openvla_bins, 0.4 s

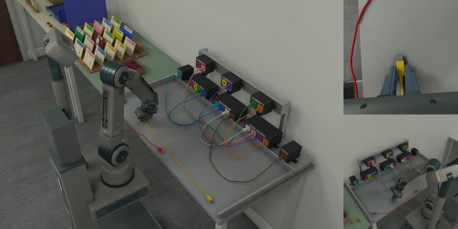R -154 20 2033, -23 42 88, 86 -32 39, 13. Base. Camera 1279, -2 -79 -62

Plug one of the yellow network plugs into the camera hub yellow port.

128 125 125 128 128 128 1 128 128 128
